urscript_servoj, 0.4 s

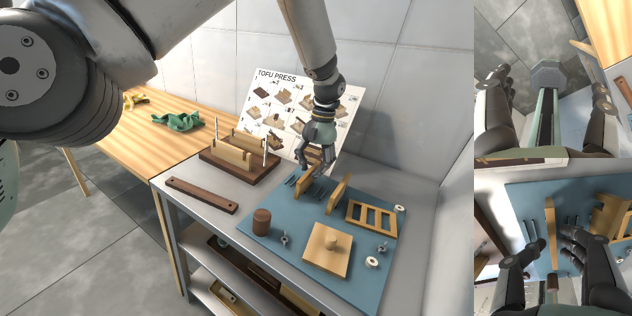R joints -35 131 -43 84 -11 46 -106, 300 -710 78, -14 9 -99, -79 -62 5, 21, tips 0 -20 145, 23 19 147, 0 18 147, -23 19 147. L joints 118 8 -109 99 -71 25 -90, 486 -12 189, 0 0 -100, 0 -100 0, 126, tips 0 76 145, 23 -74 147, 0 -74 147, -23 -74 147. Torso joints 716. Base. Camera -195 -368 483, 81 -19 -55, -22 -97 0
servoj([-0.6089, 2.2861, -0.7532, 1.4716, -0.1955, 0.7981, -1.8588]) # right
rq_move(212) # right
set_thumb([0.000, -0.020, 0.145]) # right
set_index([0.023, 0.019, 0.147]) # right
set_middle([0.000, 0.018, 0.147]) # right
set_ring([-0.023, 0.019, 0.147]) # right
servoj([2.0544, 0.1417, -1.9069, 1.7233, -1.2365, 0.4323, -1.5679]) # left
rq_move(0) # left
set_thumb([0.000, 0.076, 0.145]) # left
set_index([0.023, -0.074, 0.147]) # left
set_middle([0.000, -0.074, 0.147]) # left
set_ring([-0.023, -0.074, 0.147]) # left
set_torso([0.716])
set_base([0.000, 0.000, 0.0000])

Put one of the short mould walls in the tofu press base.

servoj([-0.6201, 2.2773, -0.7444, 1.4677, -0.1939, 0.7884, -1.8576]) # right
rq_move(236) # right
set_thumb([0.000, -0.014, 0.145]) # right
set_index([0.023, 0.012, 0.147]) # right
set_middle([0.000, 0.012, 0.147]) # right
set_ring([-0.023, 0.011, 0.147]) # right
set_base([0.000, 0.000, 0.0003])
